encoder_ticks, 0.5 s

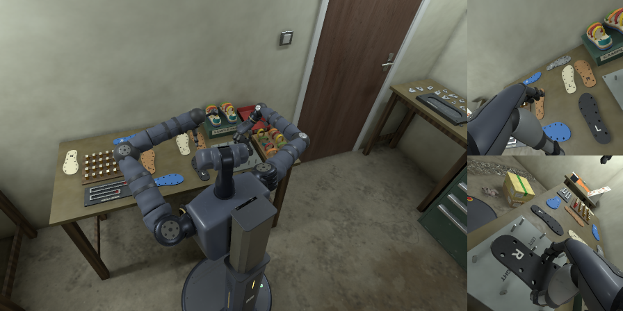R joints 73 77 -69 81 122 -84 -77, 475 -441 56, 0 1 -100, 18 98 1, 62, tips 15 8 124, 24 84 126, 6 87 125, -10 43 56, -22 42 51. L joints 117 4 -82 94 80 -98 89, 467 -94 258, 0 0 -100, -100 0 0, 96, tips 15 12 123, 21 -106 124, 4 -106 125, -13 -107 122, -28 -104 102. Torso joints 590. Base. Camera -455 368 1143, 56 -44 -70, -59 -80 4
2877,2924,1258,2968,3436,1088,1167,62,15,8,124,24,84,126,6,87,125,-10,43,56,-22,42,51,3376,2095,1113,3119,2961,936,3057,96,15,12,123,21,-106,124,4,-106,125,-13,-107,122,-28,-104,102,590,0,0,2048

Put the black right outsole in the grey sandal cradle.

2878,2921,1258,2966,3435,1088,1169,48,16,24,123,24,77,126,6,80,124,-10,42,56,-21,41,52,3376,2096,1113,3119,2961,936,3056,96,15,12,123,21,-106,124,4,-106,125,-13,-107,122,-28,-104,102,590,-1,0,2030
